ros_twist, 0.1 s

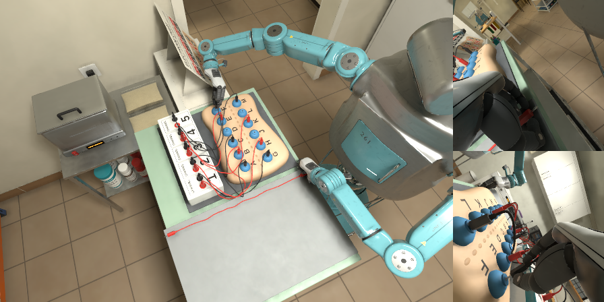R 435 -528 964, 45 41 -79, 6 87 48, 10, tips 15 29 125, 15 65 126, 6 43 74. L 296 -98 854, 0 0 -100, 16 99 0, 11, tips 18 -29 106, 17 -66 108, 7 -43 74. Base. Camera 757 87 1896, -22 -39 -89, -83 56 -3

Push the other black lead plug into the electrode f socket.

right_twist: {linear: {x: 0.006, y: -0.002, z: 0.005}, angular: {x: -0.64, y: -0.19, z: -0.08}}
right_gripper: {position: 0.010}
right_thumb: {thumb_x: 0.000, thumb_y: 0.000, thumb_z: 0.000}
right_index: {index_x: 0.000, index_y: 0.000, index_z: 0.000}
right_middle: {middle_x: 0.000, middle_y: 0.000, middle_z: 0.000}
left_twist: {linear: {x: 0.000, y: 0.000, z: 0.000}, angular: {x: 0.00, y: 0.00, z: 0.00}}
left_gripper: {position: 0.012}
left_thumb: {thumb_x: 0.000, thumb_y: 0.000, thumb_z: 0.000}
left_index: {index_x: 0.000, index_y: 0.000, index_z: 0.000}
left_middle: {middle_x: 0.000, middle_y: 0.000, middle_z: 0.000}
cmd_vel: {linear: {x: 0.000, y: 0.000}, angular: {z: 0.00}}
